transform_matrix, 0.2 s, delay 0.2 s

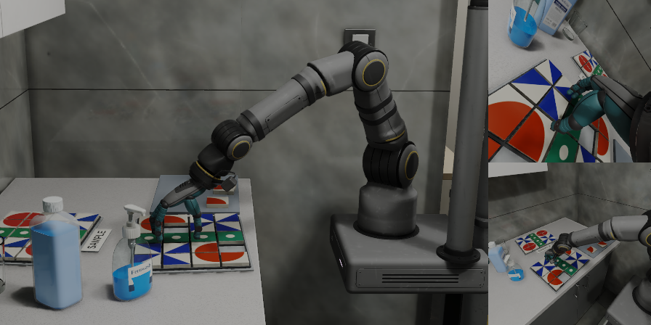R 521 224 951, 0 0 -100, 100 7 0, 60, tips 13 3 105, 18 75 106, 4 77 106. Base. Camera 416 1590 1490, -2 -96 -27, -100 2 1
matrix: -0.073 0.997 0.002 0.521 0.997 0.073 -0.005 0.224 -0.005 0.001 -1.000 0.951; gripper: 0.060; thumb: 0.013 0.003 0.105; index: 0.018 0.075 0.106; middle: 0.004 0.077 0.106
base: 0.000 0.000 0.000

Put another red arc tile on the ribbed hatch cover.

matrix: -0.017 1.000 -0.003 0.495 1.000 0.017 0.000 0.117 0.000 -0.003 -1.000 0.970; middle: 0.004 0.075 0.106
